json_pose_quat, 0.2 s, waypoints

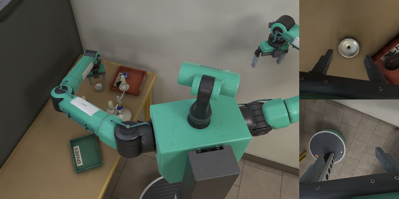R 354 -415 1231, 0 0 -100, 0 -100 0, 110. L 705 383 863, 0 -1 -100, 10 -100 1, 68. Base. Camera -460 257 2207, 58 -9 -81, -17 -98 -1
{"right": {"position": [0.354, -0.415, 1.231], "rotation": [0.000, -1.000, 0.000, 0.001], "gripper": 0.110}, "left": {"position": [0.705, 0.383, 0.863], "rotation": [0.005, 0.999, 0.049, 0.001], "gripper": 0.068}, "base": [0.000, 0.000, 0.000]}

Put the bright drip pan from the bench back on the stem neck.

{"left": {"position": [0.704, 0.383, 0.850], "rotation": [0.004, 0.999, 0.051, 0.000]}}
